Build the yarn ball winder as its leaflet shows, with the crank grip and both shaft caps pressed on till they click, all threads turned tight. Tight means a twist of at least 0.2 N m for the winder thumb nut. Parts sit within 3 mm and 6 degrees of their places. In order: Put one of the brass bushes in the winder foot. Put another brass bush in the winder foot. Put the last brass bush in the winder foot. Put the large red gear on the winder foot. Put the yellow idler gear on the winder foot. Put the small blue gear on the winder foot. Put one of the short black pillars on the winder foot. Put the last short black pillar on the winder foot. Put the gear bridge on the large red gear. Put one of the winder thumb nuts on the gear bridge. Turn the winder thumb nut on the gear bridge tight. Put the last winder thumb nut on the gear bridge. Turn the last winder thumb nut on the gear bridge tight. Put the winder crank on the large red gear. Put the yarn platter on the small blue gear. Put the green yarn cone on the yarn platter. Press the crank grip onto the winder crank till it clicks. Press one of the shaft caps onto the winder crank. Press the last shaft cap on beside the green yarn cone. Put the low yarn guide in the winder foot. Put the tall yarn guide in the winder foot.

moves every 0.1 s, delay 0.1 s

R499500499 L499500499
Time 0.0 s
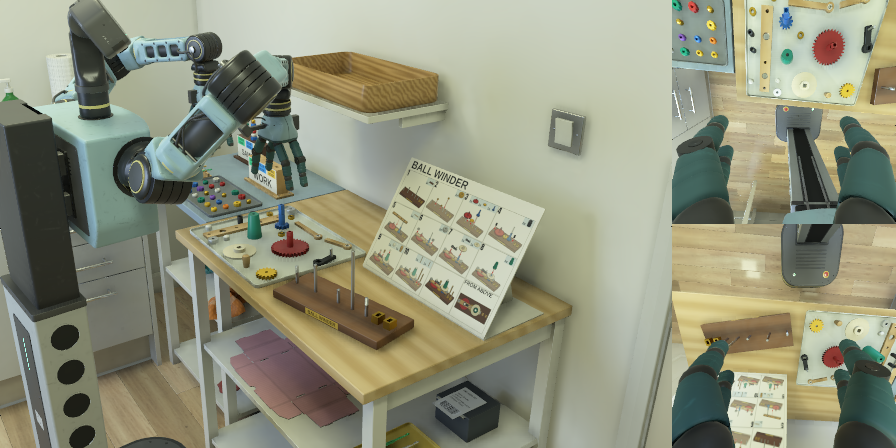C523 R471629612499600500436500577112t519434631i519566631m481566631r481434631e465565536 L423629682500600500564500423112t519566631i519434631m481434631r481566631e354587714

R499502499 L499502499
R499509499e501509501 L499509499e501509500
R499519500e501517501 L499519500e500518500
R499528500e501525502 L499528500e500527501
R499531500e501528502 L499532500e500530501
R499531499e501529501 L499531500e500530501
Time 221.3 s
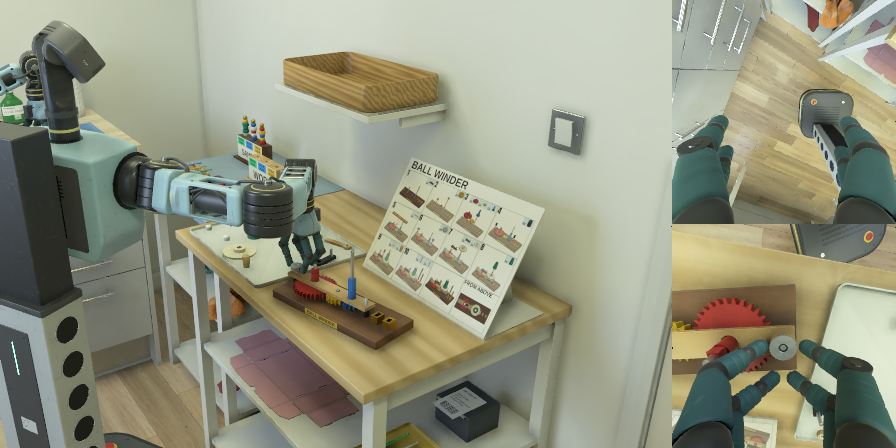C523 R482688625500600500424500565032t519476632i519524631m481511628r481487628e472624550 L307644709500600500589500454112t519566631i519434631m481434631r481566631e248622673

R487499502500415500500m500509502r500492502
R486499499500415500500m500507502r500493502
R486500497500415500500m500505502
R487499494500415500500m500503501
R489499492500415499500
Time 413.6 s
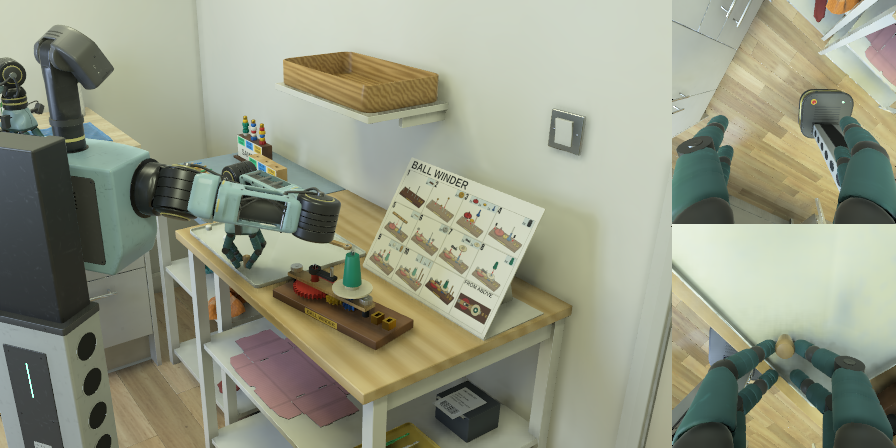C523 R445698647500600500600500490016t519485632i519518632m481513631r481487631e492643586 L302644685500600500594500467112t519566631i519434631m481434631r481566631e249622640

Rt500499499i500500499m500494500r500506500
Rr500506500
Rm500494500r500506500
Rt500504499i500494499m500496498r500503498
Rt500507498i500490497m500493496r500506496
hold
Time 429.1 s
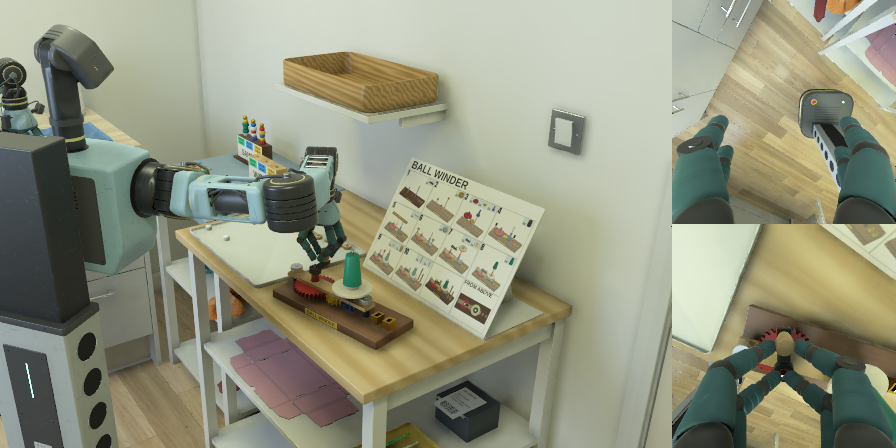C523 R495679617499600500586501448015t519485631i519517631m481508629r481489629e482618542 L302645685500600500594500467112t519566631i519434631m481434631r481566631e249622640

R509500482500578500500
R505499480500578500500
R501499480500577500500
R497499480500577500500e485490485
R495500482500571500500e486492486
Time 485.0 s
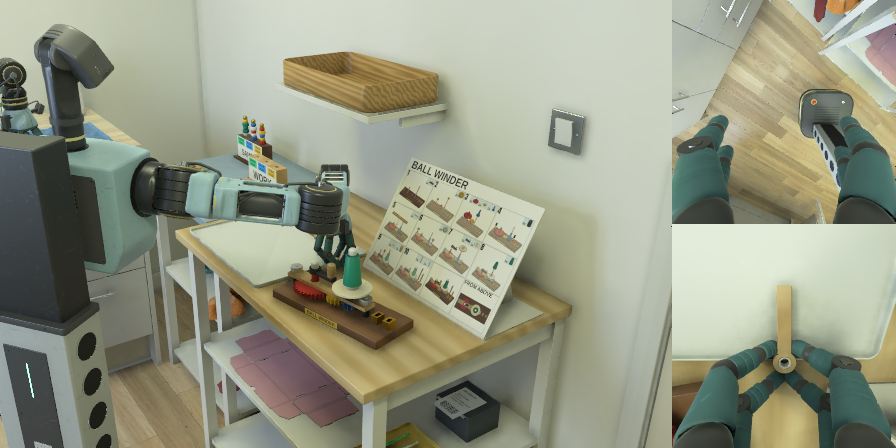C523 R502702655500600500582500557011t518487631i519514631m481507631r481494631e494635579 L302645685500600500594500467112t519566631i519434631m481434631r481566631e249622640

R500480499
R499474499500502500500
R497473498499510499500
R494476496498520499500
R489476494495534498500
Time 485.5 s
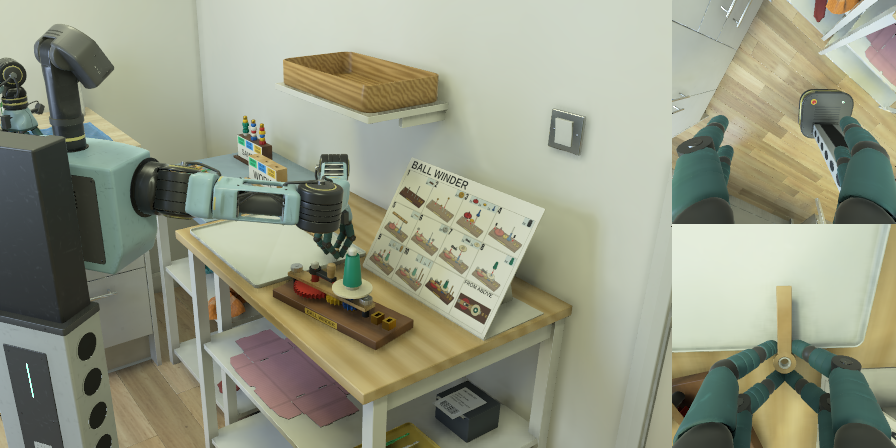C523 R501694654500600500585500553011t518487631i519514631m481507631r481494631e494634579 L302645685500600500594500467112t519566631i519434631m481434631r481566631e249622640

R484475492494545498500
R479475490492553499500
R475476488491557500500e501493506
R473479487491559501500e500496505
R471482487491559502500e501494502
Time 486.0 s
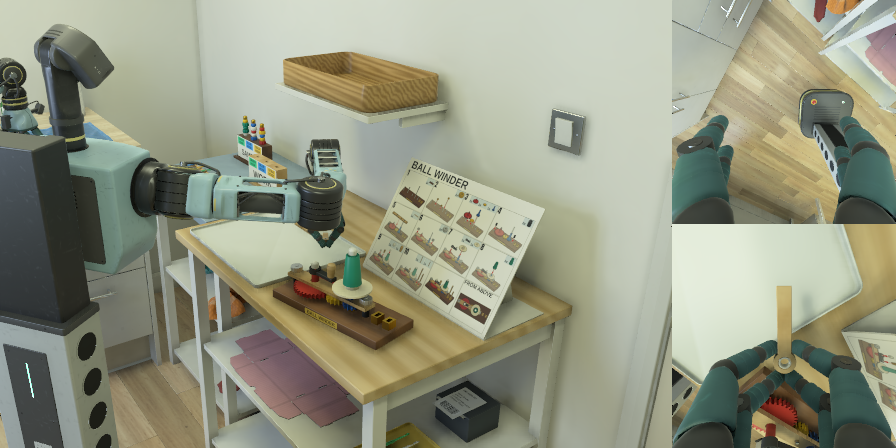C523 R495685651499600491600500495011t518487631i519514631m481507631r481494631e494633580 L302645685500600500594500467112t519566631i519434631m481434631r481566631e249622640

R470485487491560503500e500497499
R470488487492560505500
R469492489492560507500
R469496491493560508500
R470500493495560509500
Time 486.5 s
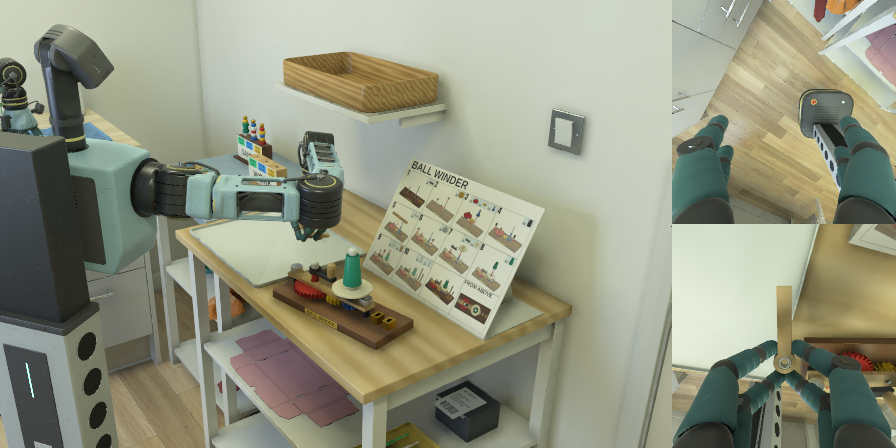C523 R483680647484598486568500427011t518487631i519514631m481507631r481494631e494631578 L302645685500600500594500467112t519566631i519434631m481434631r481566631e249622640

R471504494496559509500
R473508494498558510500
R475511494499558510500
R478515495500558510500
R481517495502557510500
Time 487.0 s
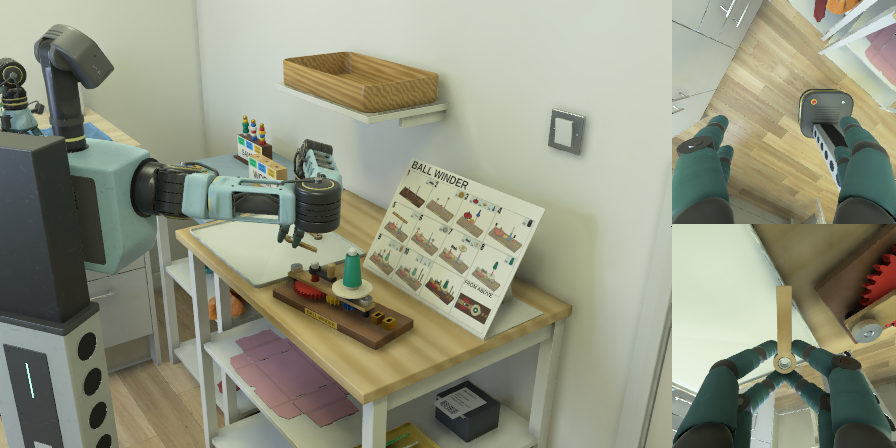C523 R472683645467594504490500400011t518487631i519514631m481507631r481494631e493629567 L302645685500600500594500467112t519566631i519434631m481434631r481566631e249622640

R486519496503553509500
R491519497504548508500
R495517498503537506500
R498515499503526504500
R499509499502515502500
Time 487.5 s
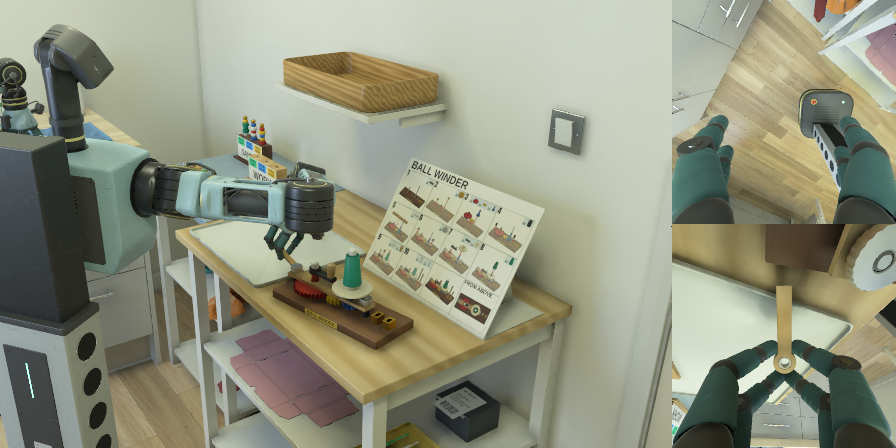C523 R468689645467591525439500421011t518487631i519514631m481507631r481494631e490625556 L302645684500600500594500467112t519566631i519434631m481434631r481566631e249622640

R499505499501508501500
hold
hold
R500500499
hold
hold
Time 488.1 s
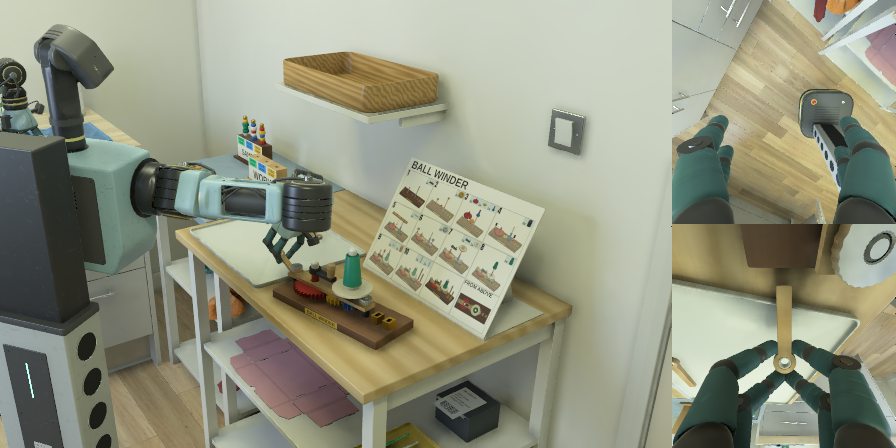C523 R468691645468590530431500427011t518487631i519514631m481507631r481494631e489624554 L302645685500600500594500467112t519566631i519434631m481434631r481566631e249622640

R503502498
R507504495
R510506493
R511505493499501498500
R510499493493501492500
R508492493487500485500
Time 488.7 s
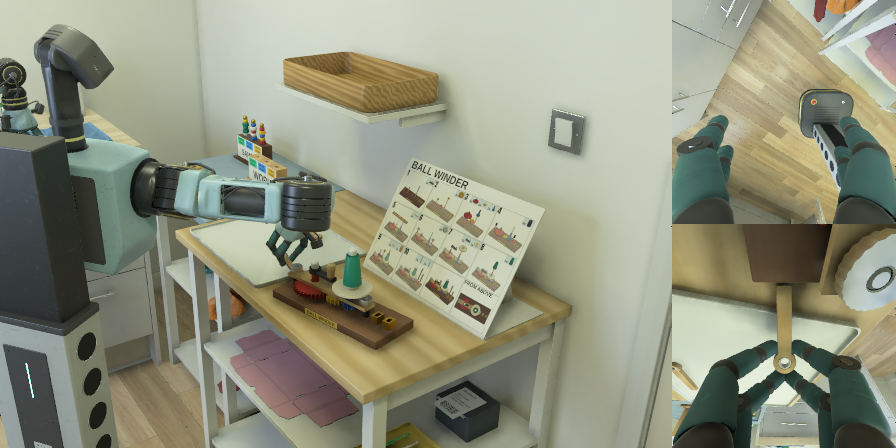C523 R470693643468590530431500427011t518487631i519514631m481507631r481494631e489623553 L302645685500600500594500467112t519566631i519434631m481434631r481566631e249622640

R508488492481500480500
R510488491478500477500
R513491488477501475500
R514494487477501475500
R514497487480501477500
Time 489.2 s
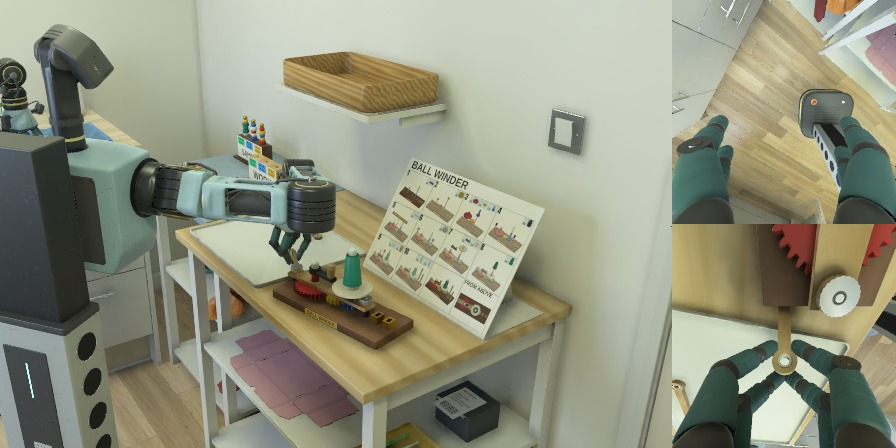C523 R475690639493600506431499427011t518487631i519514631m481507631r481494631e492628562 L302645685500600500594500467112t519566631i519434631m481434631r481566631e249622640

R512499489483501481500
R508500492488500487500
R504500495493500492500
hold
hold
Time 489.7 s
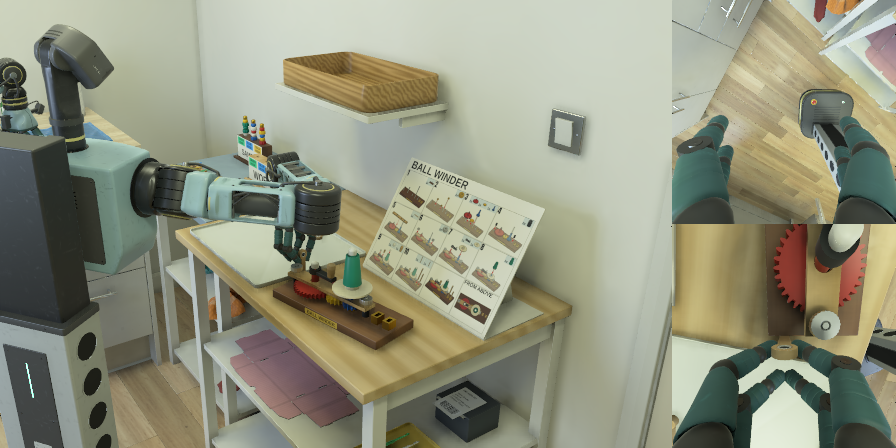C523 R479690636512598488431500428011t518487631i519514631m481507631r481494631e493631569 L302645685500600500594500467112t519566631i519434631m481434631r481566631e249622640

hold
hold
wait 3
R500500498
hold
hold
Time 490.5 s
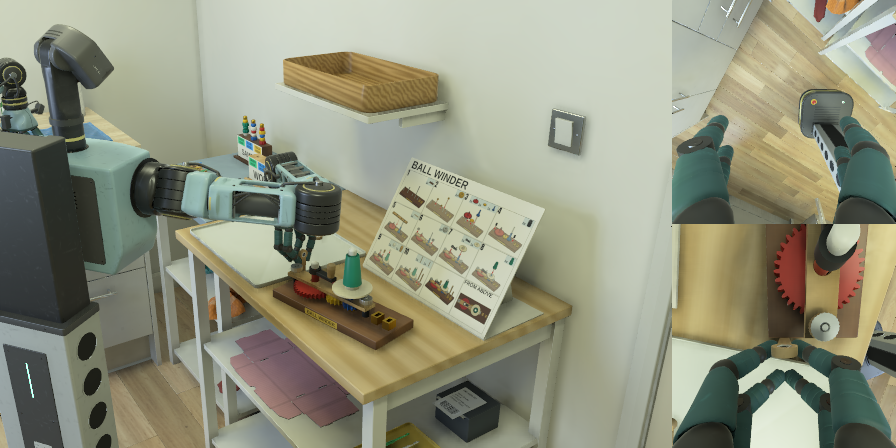C523 R479690635514598487431500428011t518487631i519514631m481507631r481494631e493631570 L302645685500600500594500467112t519566631i519434631m481434631r481566631e249622640

R500500499
hold
hold
R498494501
R497489502
R498484502
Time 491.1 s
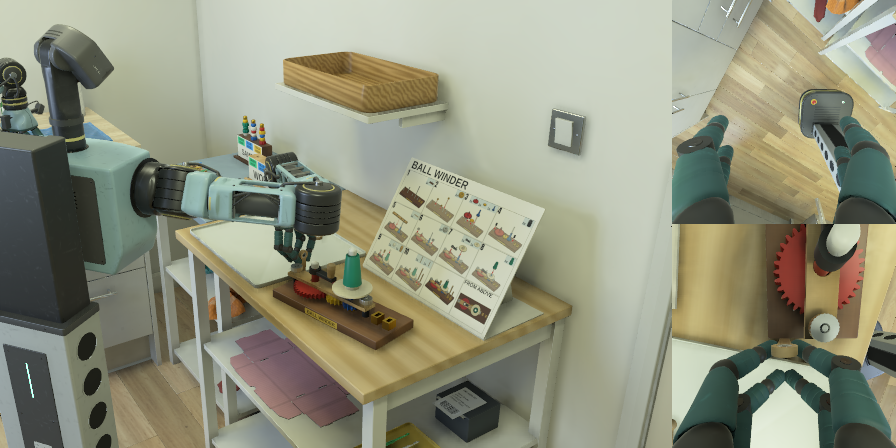C523 R479690635514598487431500428011t518487631i519514631m481507631r481494631e493631570 L302645685500600500594500467112t519566631i519434631m481434631r481566631e249622640

R502483500
R509482496500500501500
R516481491501500503500
R529475484502500507500
R541469477503499510500
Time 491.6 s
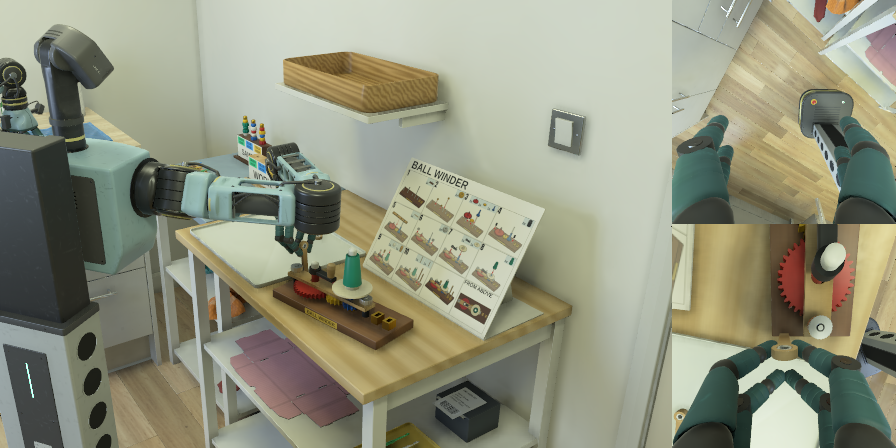C523 R481684635513598487431500428011t518487631i519514631m481507631r481494631e493630569 L302645685500600500594500467112t519566631i519434631m481434631r481566631e249622640

R554462469504499513500e489481456
R562459461505499515500e486484458
R566461452505499517500
R567467444506499518500
R567475438505499518500
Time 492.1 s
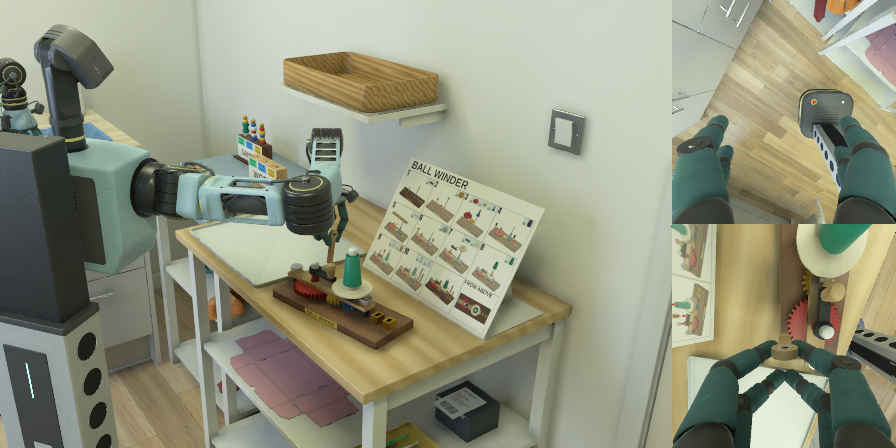C523 R499670624497600492432492427011t518487631i519514631m481507631r481494631e489623554 L302645684500600500594500467112t519566631i519434631m481434631r481566631e249622640

R566482434505498518500
R561491429505498518500
R553501425505498517500
R541513423504499516500e497501494
R530521426503499513500e497503494
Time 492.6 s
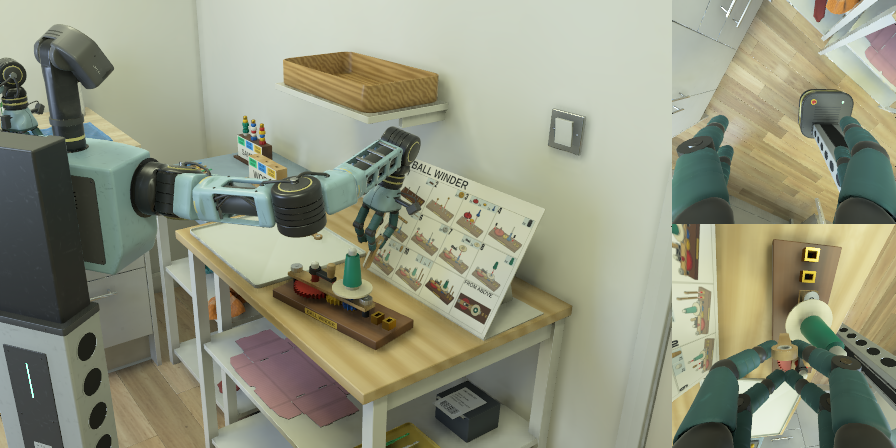C523 R523664600472596499437481424011t518487631i519514631m481507631r481494631e486621547 L302645685500600500594500467112t519566631i519434631m481434631r481566631e249622640

R520528436502499509500
R512530449
R506529465
R502524479
R500515490
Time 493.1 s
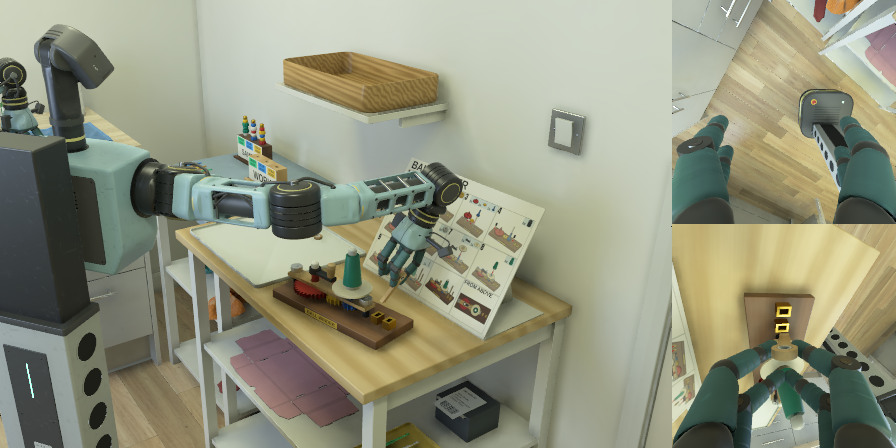C523 R532673577460592503441477423011t518487631i519514631m481507631r481494631e484622544 L302644684500600500594500467112t519566631i519434631m481434631r481566631e249622640

R500508496499500499500
hold
hold
hold
hold
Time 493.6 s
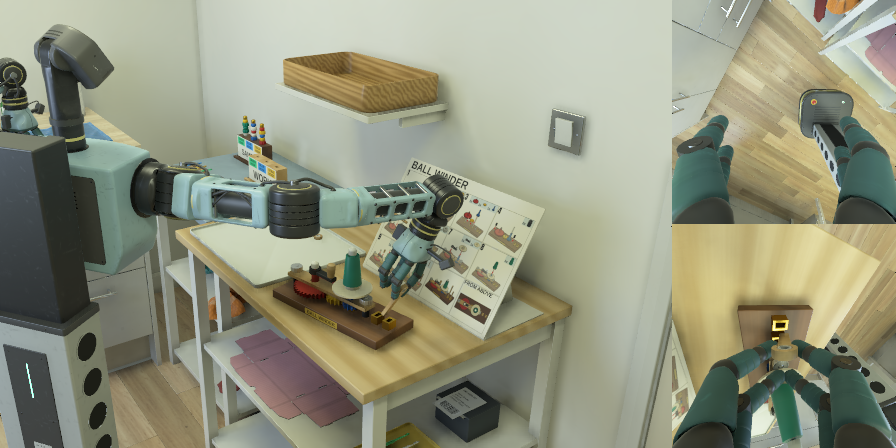C523 R532677575461592502440476423011t518487631i519514631m481507631r481494631e484622544 L302645684500600500594500467112t519566631i519434631m481434631r481566631e249622640

hold
hold
R499499500
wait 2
R500502500497499497500
R502505500494499495500
R502508499494499494500
R501510499
hold
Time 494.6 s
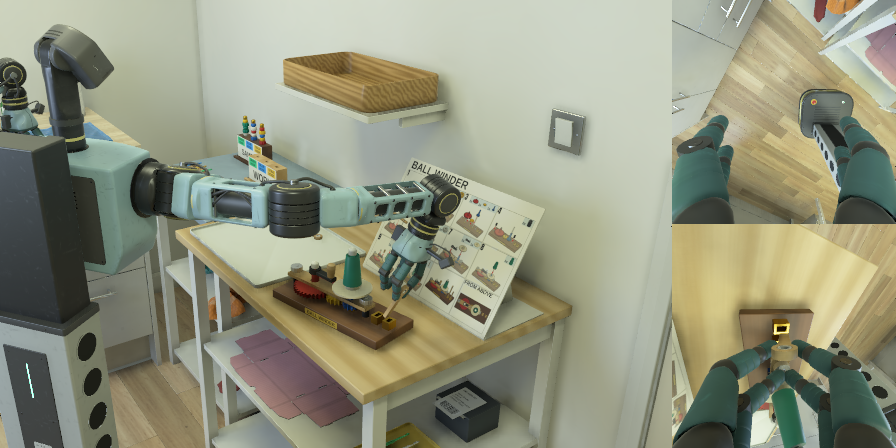C523 R533679575464593498440475424011t518487631i519514631m481507631r481494631e484621544 L302645684500600500594500467112t519566631i519434631m481434631r481566631e249622640

R500505499
R503502500
R506501500
R506500501
R503500500500500499500
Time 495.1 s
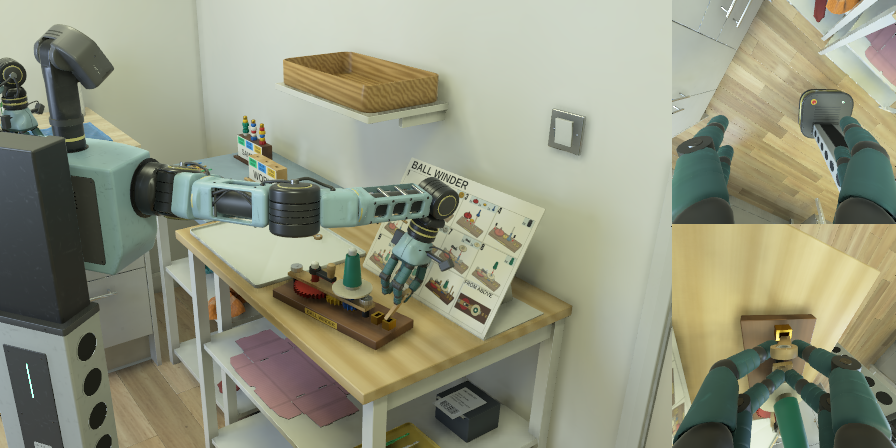C523 R534681575466594496440475424011t518487631i519514631m481507631r481494631e484621544 L302645684500600500594500467112t519566631i519434631m481434631r481566631e249622640

R497500501499501493500
R492500500498502486500
R487500501497503481500
R485500501496504478500
R484502502497503478500
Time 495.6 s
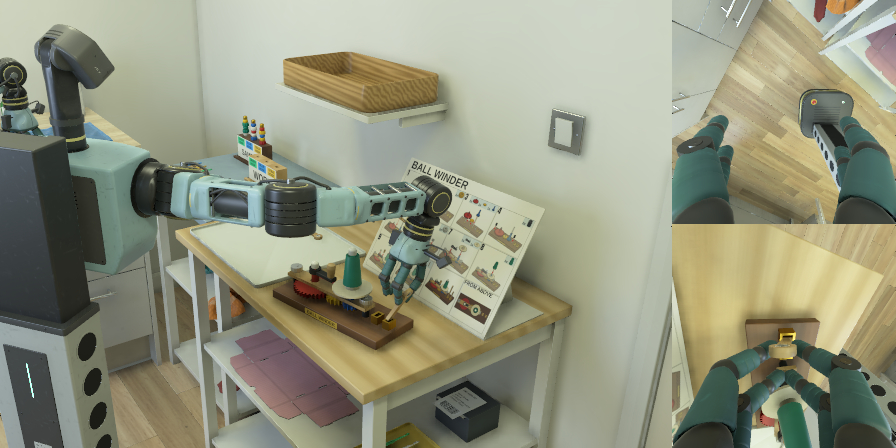C523 R534681575476597495436480425011t518487631i519514631m481507631r481494631e482620540 L302645684500600500594500467112t519566631i519434631m481434631r481566631e249622640

R485504503497502479500e475491474
R485505503498501480500e476492477
R486505503498501482500e479494481
R489503502499501486500
R493502501
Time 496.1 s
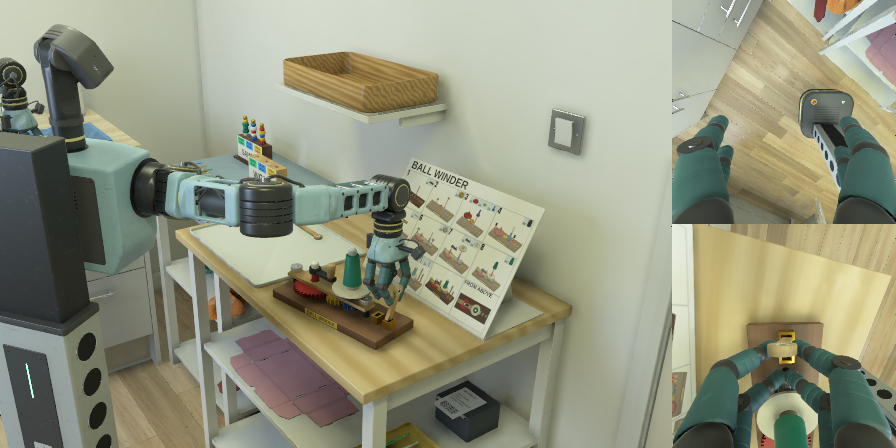C523 R529683576503599490431495428011t518487631i519514631m481507631r481494631e472616530 L302645684500600500594500467112t519566631i519434631m481434631r481566631e249622640

hold
hold
hold
hold
R500494500
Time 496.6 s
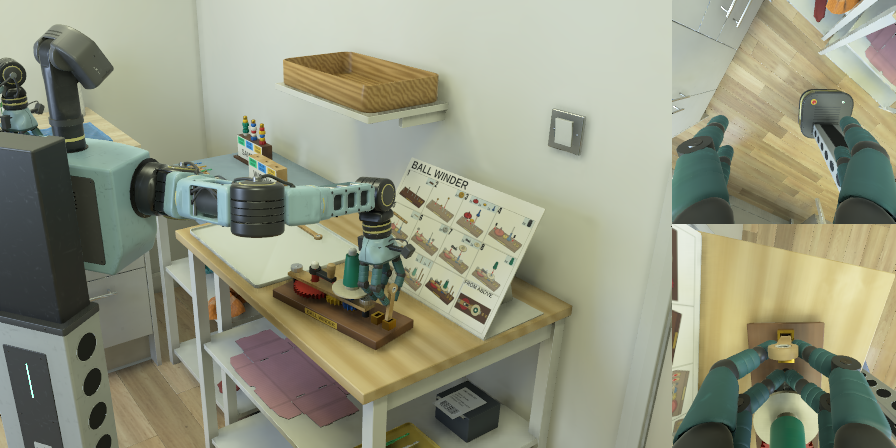C523 R527683576510599490430500428011t518487631i519514631m481507631r481494631e470615528 L302645684500600500594500467112t519566631i519434631m481434631r481566631e249622640

R500488500500500502500
R502481499501499509500
R504478499503497517500
R507485500504496524500
R509496502505495527500
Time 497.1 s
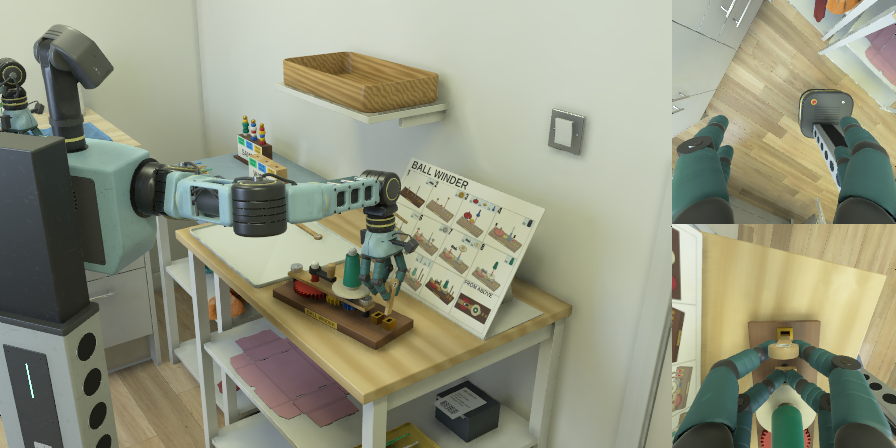C523 R528679576504599491431496428011t518487631i519514631m481507631r481494631e471615529 L302645684500600500594500467112t519566631i519434631m481434631r481566631e249622640

R508505503504496524500
R506508502503497518500
R502507501
R500503500
hold
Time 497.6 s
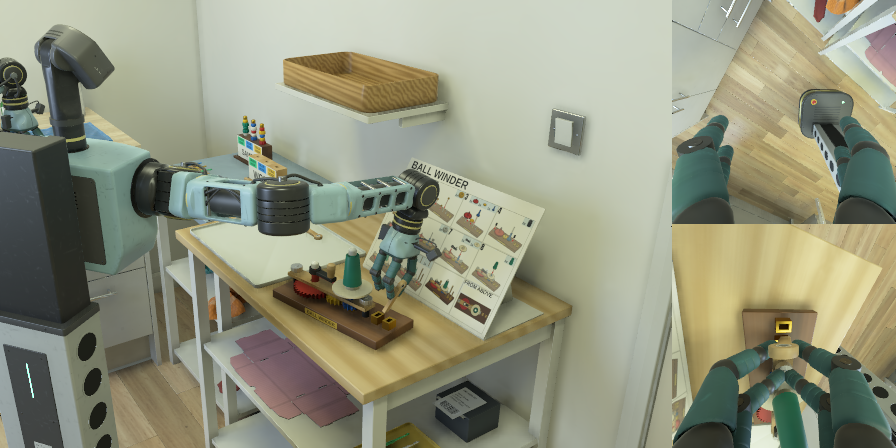C523 R530679577476597495438481424011t518487631i519514631m481507631r481494631e480618538 L302645684500600500594500467112t519566631i519434631m481434631r481566631e249622640

hold
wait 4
R499500498
hold
hold
hold
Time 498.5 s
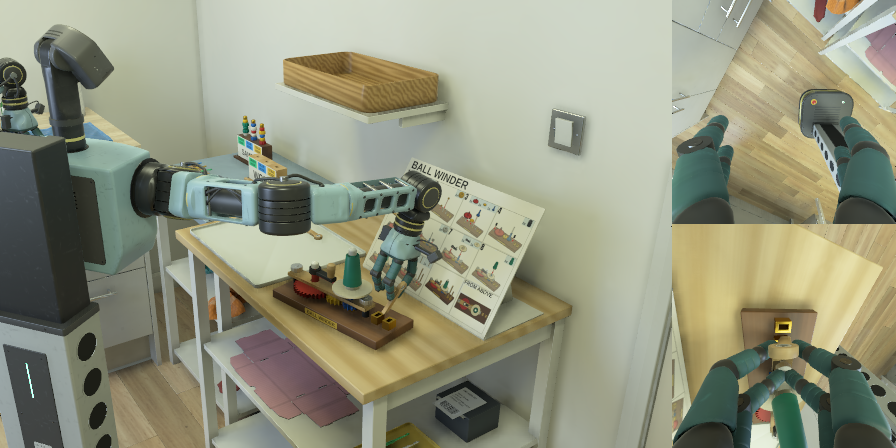C523 R530679577475597495438480424011t518487631i519514631m481507631r481494631e480618538 L302645684500600500594500467112t519566631i519434631m481434631r481566631e249622640

hold
R501501498499500500500
R503503497
R504505496498499500500
R504507495498499500500
R503509496
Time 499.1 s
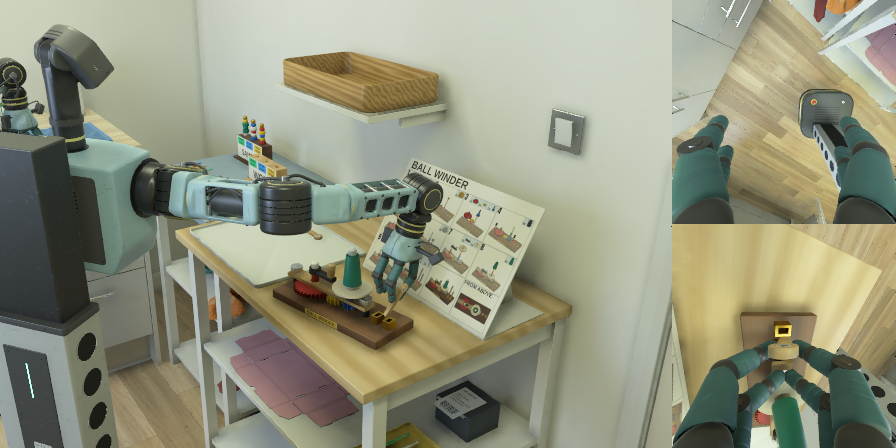C523 R531681576475597494438479424011t518487631i519514631m481507631r481494631e481618539 L302645684500600500594500467112t519566631i519434631m481434631r481566631e249622640

R501510497
hold
R500504499
R503502500
R506501501
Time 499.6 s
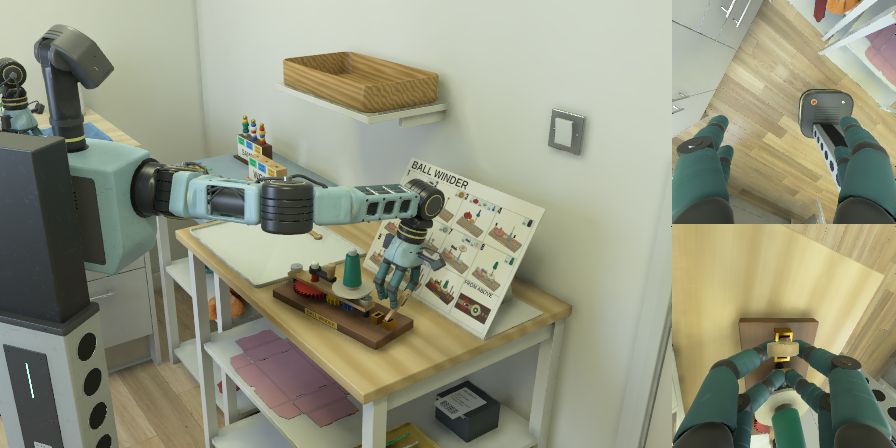C523 R532683575475596493439478424011t518487631i519514631m481507631r481494631e481619540 L302645684500600500594500467112t519566631i519434631m481434631r481566631e249622640

R506501501
R503500501500500498500
R498500500498501493500e493499491
R493501501497502486500
R490502501496503480500
